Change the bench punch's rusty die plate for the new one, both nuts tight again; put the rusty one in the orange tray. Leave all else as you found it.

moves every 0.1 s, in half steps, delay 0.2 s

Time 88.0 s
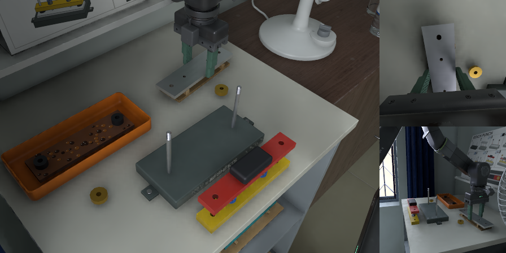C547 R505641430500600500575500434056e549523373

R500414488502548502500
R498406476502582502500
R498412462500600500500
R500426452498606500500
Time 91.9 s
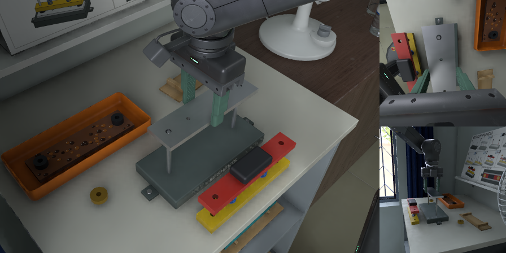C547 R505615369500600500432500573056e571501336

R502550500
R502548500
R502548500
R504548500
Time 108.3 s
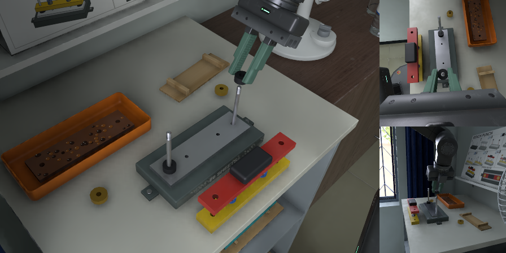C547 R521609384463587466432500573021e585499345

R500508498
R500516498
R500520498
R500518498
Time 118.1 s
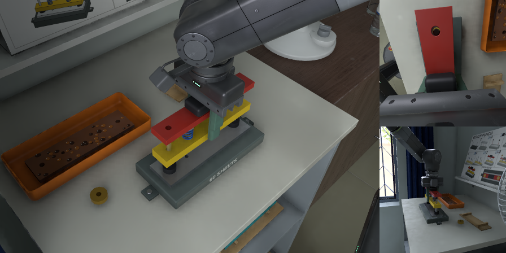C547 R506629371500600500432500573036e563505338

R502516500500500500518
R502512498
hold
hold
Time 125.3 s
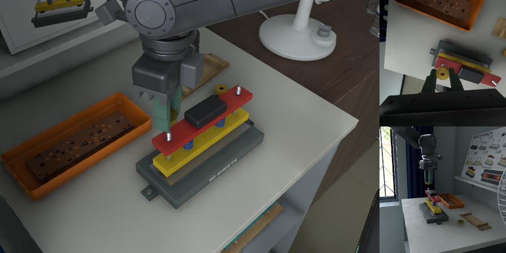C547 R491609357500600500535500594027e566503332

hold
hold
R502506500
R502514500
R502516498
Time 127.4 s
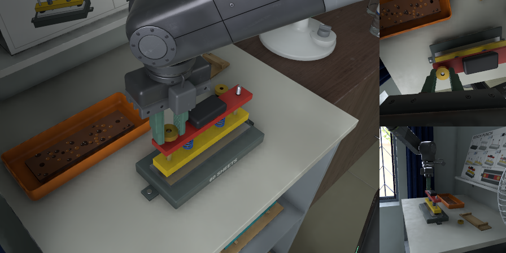C547 R491616357500600500593500537027e563504332

R502502500500612500500
R502502500500612500500
R502502500500612500500
R502502502500612500500
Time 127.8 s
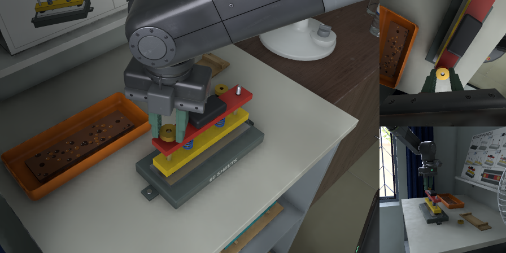C547 R491616357500600500590500456027e563504332

R502502502500612500500
R502502502500614500500
R502502500500614500500
R502502500500612500500
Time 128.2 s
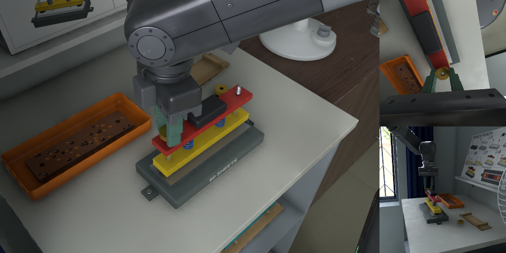C547 R491616357500600500528500404027e563504332

R502502500500612500500
R504502500500612500500
R504502500500612500500
R504502500500612500500
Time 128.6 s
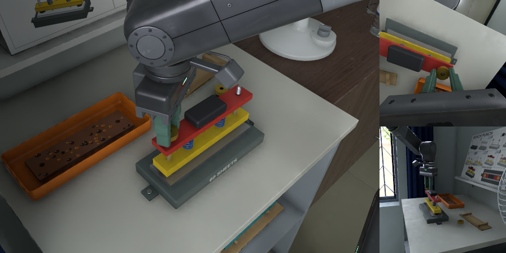C547 R491616357500600500456500410027e563504332

R504502500500612500500
R504502500500612500500
R504502500500612500500
R502502500500612500500
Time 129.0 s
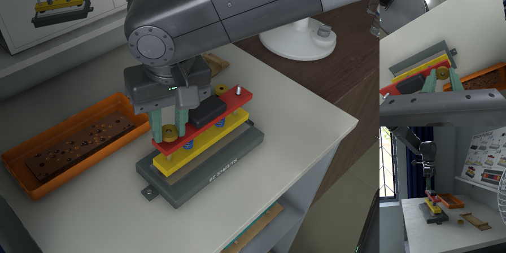C547 R491616357500600500402500482027e563504332

R502502500500614500500
R502502500500614500500
R502502500500612500500
R502502500500612500500
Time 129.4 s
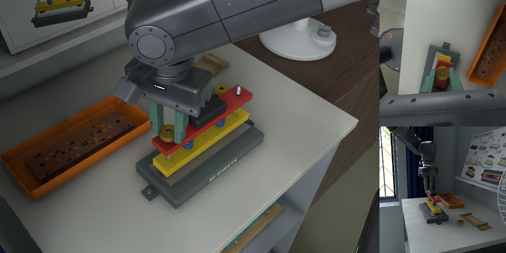C547 R491616357500600500415500553027e563504332

R502502500500604500511
R502502500500566500500
hold
R502502500500504500500
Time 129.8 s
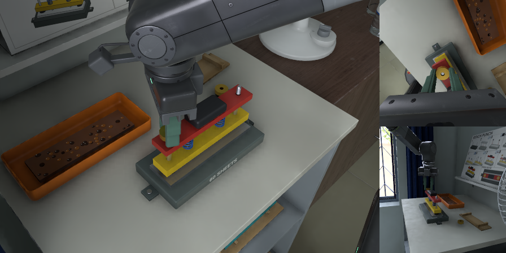C547 R492616357500600500486500599027e563504332

hold
R502498500
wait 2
R502498500500454500500
R502498500500408500500
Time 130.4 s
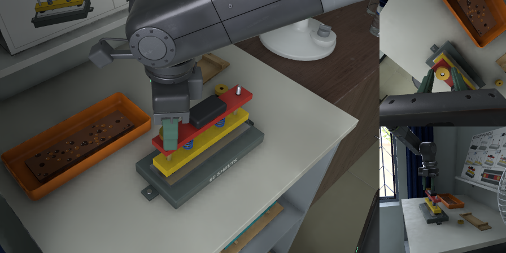C547 R492617357500600500490500600038e563504332

R502498500500390500500
R502500500500390500500
R502500500500390502500
R502498500500388502500
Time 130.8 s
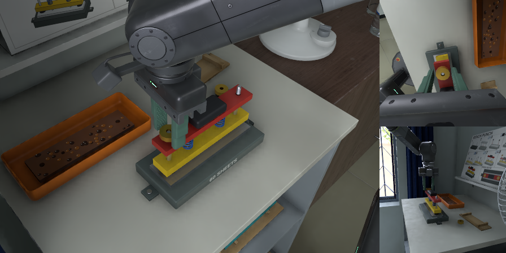C547 R492617357500600500425500566038e563504332

R502498500500388500500
R502498500500390500500
R502498500500390500500
R502498500500390500500
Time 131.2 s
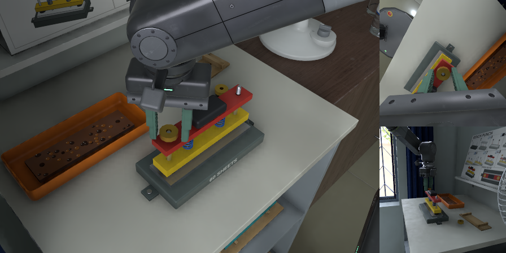C547 R492617357500600500401500488038e563504332

R502498500500388500500
R502498500500388500500
R502498500500390500500
R500500500500390500500
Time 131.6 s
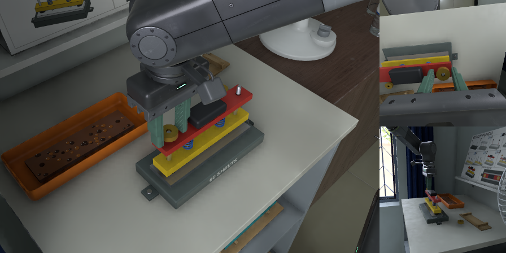C547 R492617357500600500434500425038e563504332

R502500500502390500500
R502498500502388500500
R502498500500388500500
R502498500500390500500
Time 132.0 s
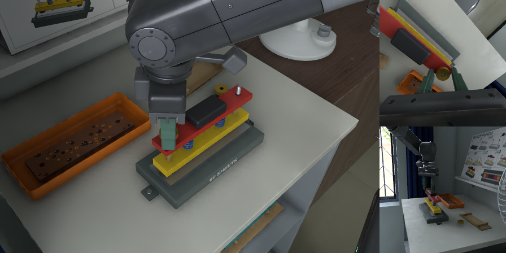C547 R492616357500600500522500402038e563504332

R502498500500390500500
R502498500500390500500
R502498500500390500500
R502498500500388500500
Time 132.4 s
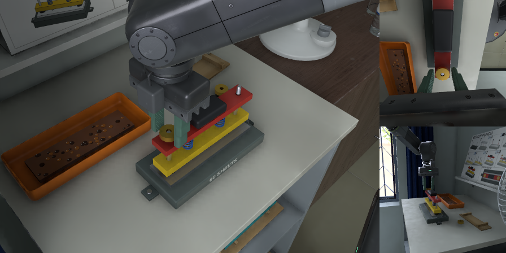C547 R491616357500600500587500450038e563504332

R502498500500388500500
R502500500500390500500
R502500500500392500500
R502498500500400500462
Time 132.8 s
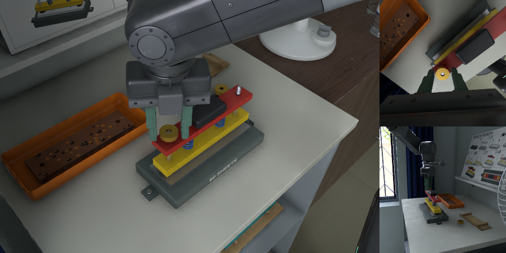C547 R491616357500600500595500531038e563504332

R502498500500436500500
R502498500500474502500
hold
hold
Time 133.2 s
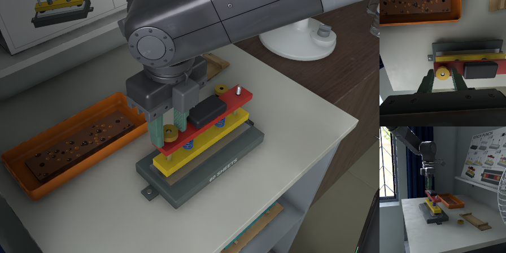C547 R491616357500600500569500573038e563504332

hold
R502500500500508500500
R502500500500546500500
R502500500500588500500
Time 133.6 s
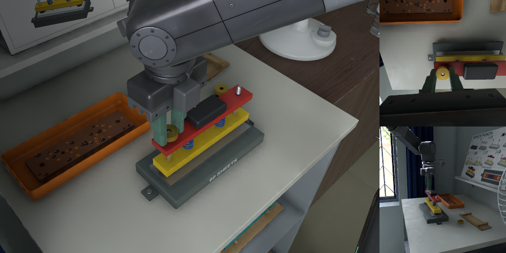C547 R491616357500600500570500571027e563504332

R502500500500608500500
R502500500500610500500
R502500500500610500500
R502500500498612500500
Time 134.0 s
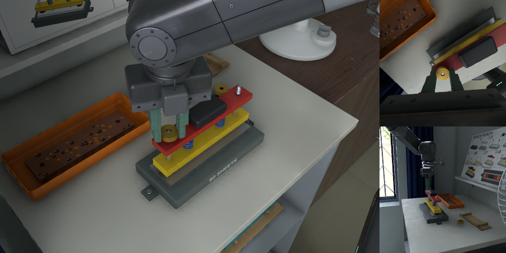C547 R491616357500600500600500506027e563504332

R502500500498612500500
R502500500500610500500
R502500500500610500500
R502500500500612500500
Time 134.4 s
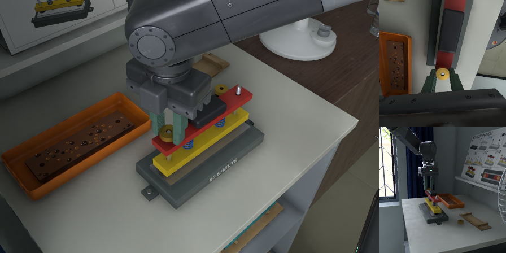C547 R491616357500600500571500430027e563504332

R502500500500612500500
R502500500500610500500
R502500500500610500500
R502500500500612500500
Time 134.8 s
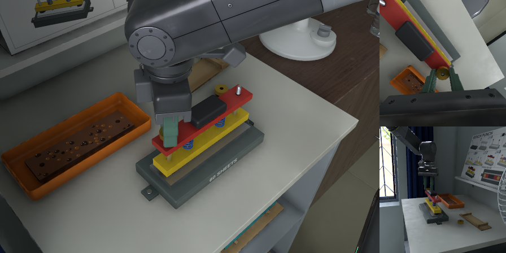C547 R491616357500600500496500400027e563504332

R502500500500612500500
R502500500500610500500
R502500500500610500500
R502500500500612500500
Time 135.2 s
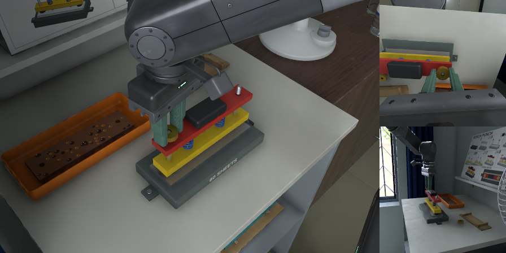C547 R491616357500600500423500436027e563504332

R502500500500612500500
R502500500500610500500
R502500500500610500500
R502500500500612500500
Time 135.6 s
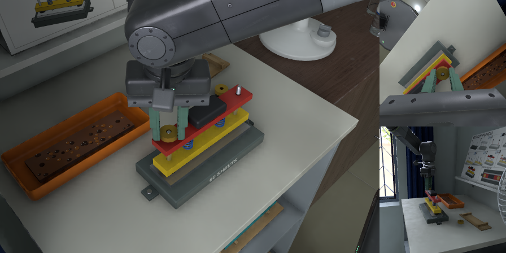C547 R491616357500600500401500514027e563504332

R502500500500612500500
R502500500500610500500
R502500500500610500500
R502500500500604500511
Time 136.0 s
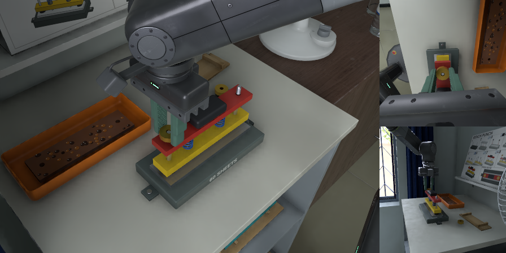C547 R491616357500600500436500577027e563504332

R502500500500566500500
hold
hold
R502500500500500500500
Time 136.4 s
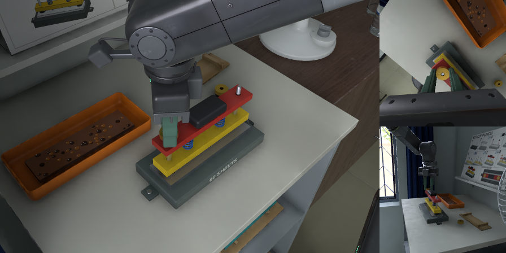C547 R491617357500600500491500600027e563504332

R502498500
hold
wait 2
R502498500500454500500
R502498500500406500500
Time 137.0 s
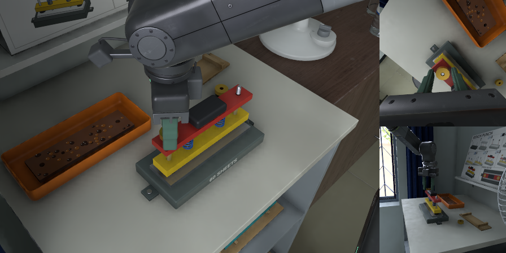C547 R491617357500600500491500600038e563504332

R502500500500390500500
R502500500500390500500
R502498500500390500500
R502498500500388500500
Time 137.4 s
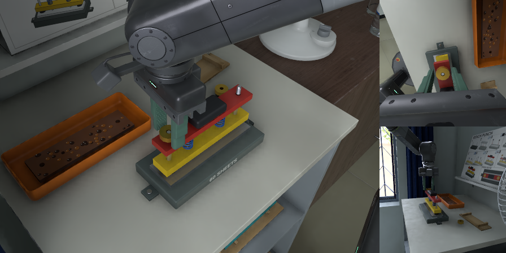C547 R491617357500600500425500566038e563504332

R502498500500388500500
R502500500500390500500
R502500500500390500500
R502498500500388500500
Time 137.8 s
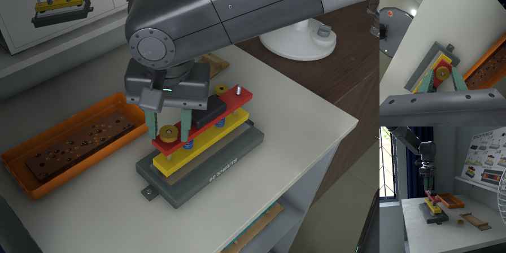C547 R491617357500600500401500489038e563504332

R502498500500388500500
R502498500500390500500
R502500500500390500500
R502498500500390500500
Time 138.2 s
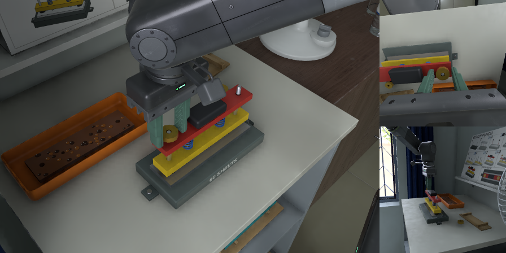C547 R491617357500600500442500418038e563504332

R502498502500390500500
R502498502500388500500
R502500500500388500500
R502500498500390500500
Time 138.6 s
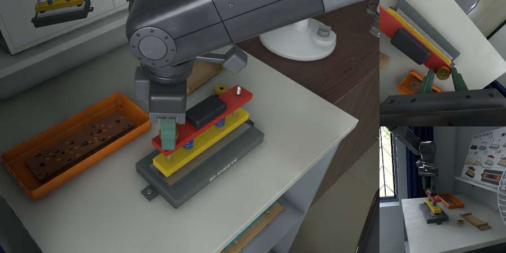C547 R491616357500600500522500402038e563504332

R502498500500390500500
R502498500500390500500
R502498500500388500500
R502500500500388500500
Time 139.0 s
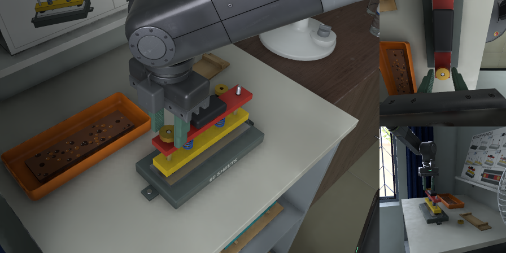C547 R491616357500600500587500450038e563504332

R502500500500390500500
R502498500500390502500
R502498500500390502500
R502498500500400500462
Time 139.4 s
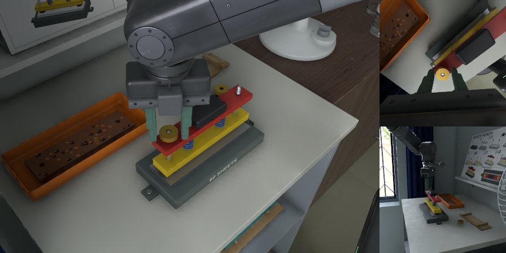C547 R491617357500600500598500521038e562504332

R502500500500436500500
R502500500500474500500
hold
hold
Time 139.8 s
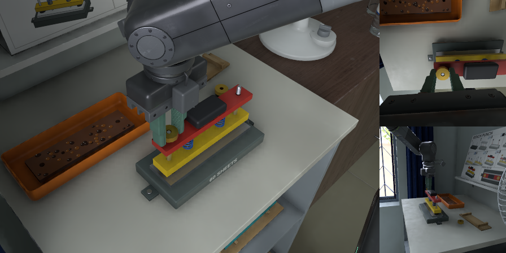C547 R491617357500600500568500573027e563504332

hold
R502498500500508500500
R502498500500546500500
R502498500500588500500
R502500500500608500500
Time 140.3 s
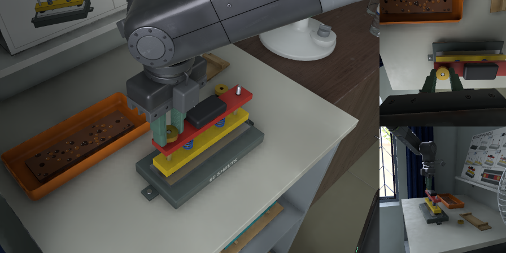C547 R491617357500600500573500568027e563504332

R502500500500612500500
R502500500500612500500
R502500500500610500500
R502498500500610500500
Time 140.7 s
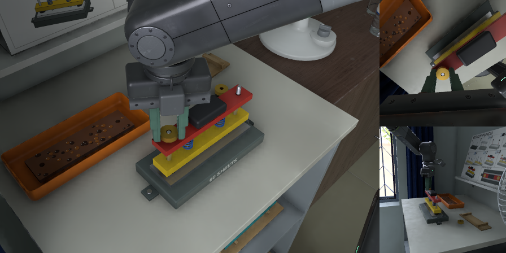C547 R491617357500600500600500495027e563504332

R502498500500612500500
R502498500500612500500
R502498500500610500500
R502498500500610500500
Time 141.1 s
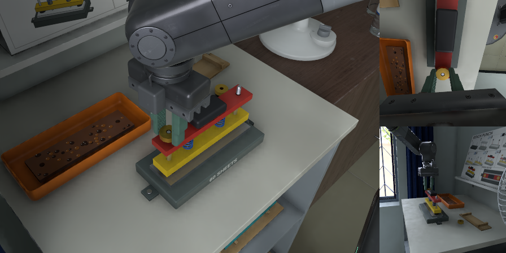C547 R491617357500600500563500423027e563504332

R502498500500612500500
R502498500500612500500
R502500500500610500500
R502500500500610500500
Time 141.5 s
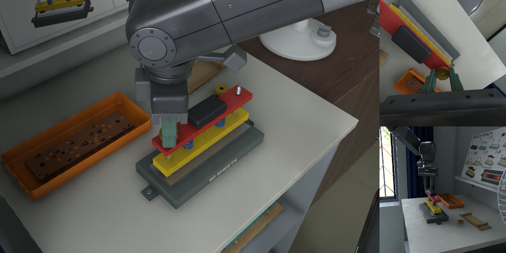C547 R491617357500600500496500400027e563504332

R502500500500612500500
R502500500500612500500
R502500500500610500500
R502498500500610500500
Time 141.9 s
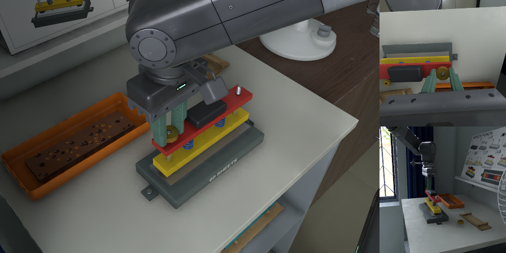C547 R491617357500600500417500445027e563504332

R502498500500612500500
R502498500500612500500
R502498500500610500500
R502498500500610502500
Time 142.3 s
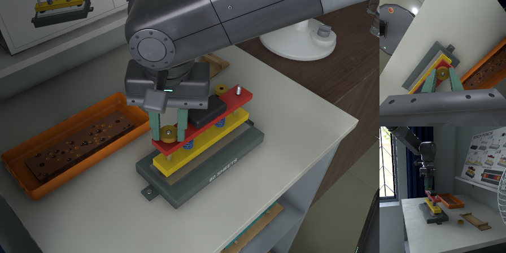C547 R491617357500600500403500525027e563504332

R502498500500612502500
R502498500500612500500
R502498500500604500511
R502498500500564500500
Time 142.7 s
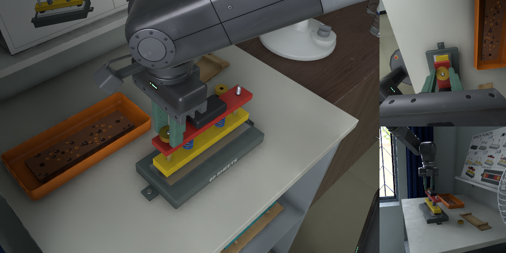C547 R491617357500600500453500588027e562504332

R502498500500522500500
hold
hold
hold
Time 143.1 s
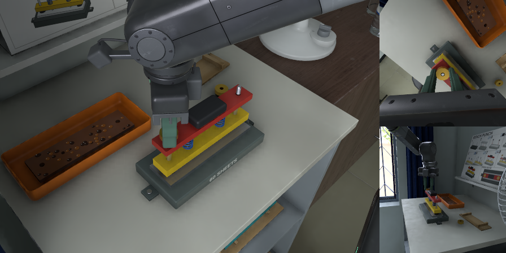C547 R491617357500600500491500600038e562504332

hold
hold
R502500500500454502500
R502500500500408502500
R504498500500390500500
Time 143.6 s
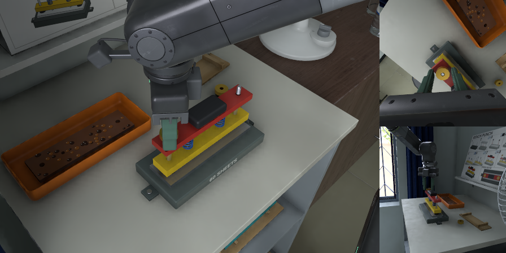C547 R491617357500600500477500597038e563504332

R502498500500390500500
R502498500500390500500
R502500500500388500500
R502500500500388500500
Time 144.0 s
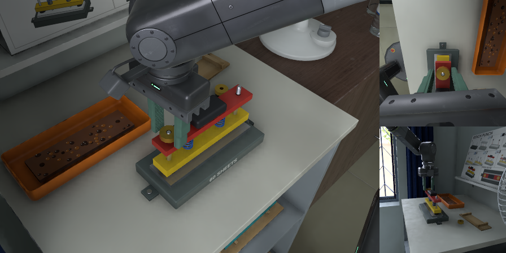C547 R491617357500600500419500558038e563504332

R502498500500390500500
R502498500500390500500
R502498500500388500500
R502500500500388500500
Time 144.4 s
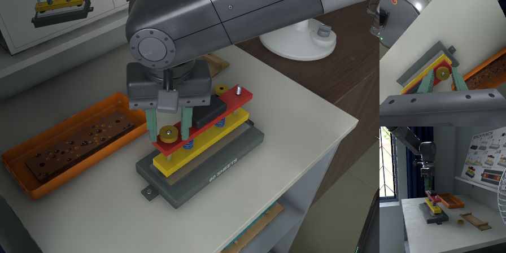C547 R491617357500600500405500468038e563504332

R502498500500390500500
R502498500500390500500
R502498500500390500500
R502500500500390500500
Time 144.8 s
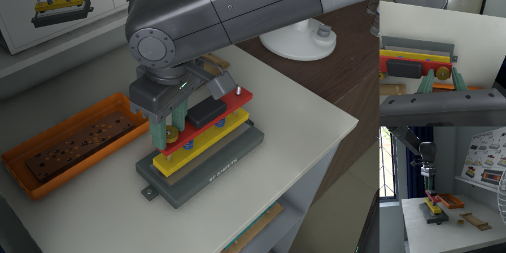C547 R491617357500600500460500408038e563504332

R502500500500388500500
R502498500500388500500
R502498500500390500500
R502498500500390502500
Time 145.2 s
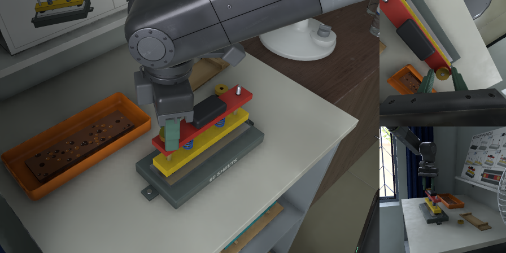C547 R491617357500600500542500409038e562504332

R502500500500388502500
R502500502500388500500
R502498502502390500500
R502498500500390500500
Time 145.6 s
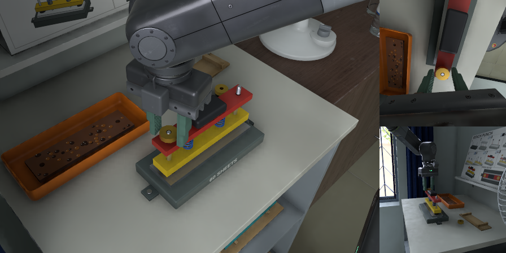C547 R491617357500600500595500470038e562504332

R502498498500390500500
R502500500500392500500
R502500500500400502462
R502498500500436502500
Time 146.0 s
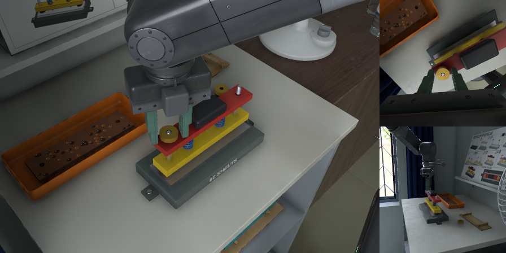C547 R491617357500600500587500550038e562504332

R502498500500474500500
hold
hold
hold
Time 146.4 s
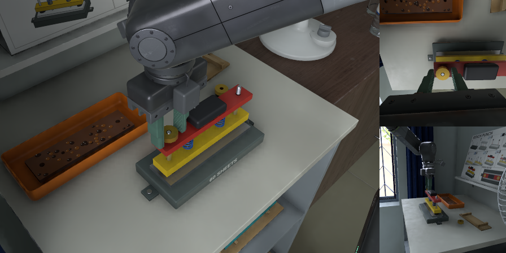C547 R491617357500600500568500573028e562504332

R502498500500508500500
R502498500500546500500
R502498500500588500500
R502498500500608500500
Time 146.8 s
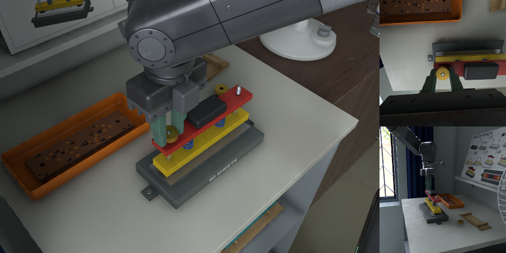C547 R491617357500600500573500568027e562504332

R502498500500610500500
R502498500500610500500
R502498500500612500500
R502498500500612500500
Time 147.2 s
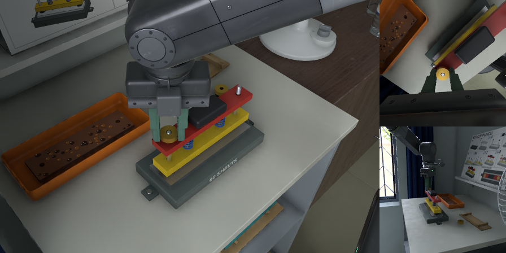C547 R491617357500600500599500485027e562504332

R502498500500610500500
R502498500500610500500
R502498500500612500500
R502498500500612500500
